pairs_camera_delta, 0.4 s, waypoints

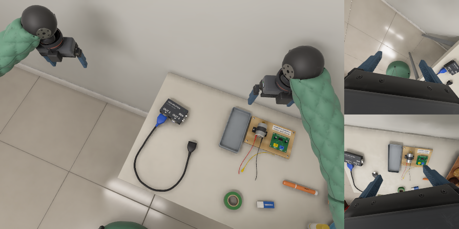R 306 -41 777, 0 36 93, 100 5 -2, 110. L -365 -182 879, 0 35 94, 100 5 -2, 101. Camera 963, 0 -36 -93

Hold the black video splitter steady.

R: position x=-95 y=-19 z=+29 rotation rx=+0.1 ry=+3.3 rz=+8.6 | L: position x=+86 y=+62 z=-4 rotation rx=+11.2 ry=+5.1 rz=+7.7 grip=-15
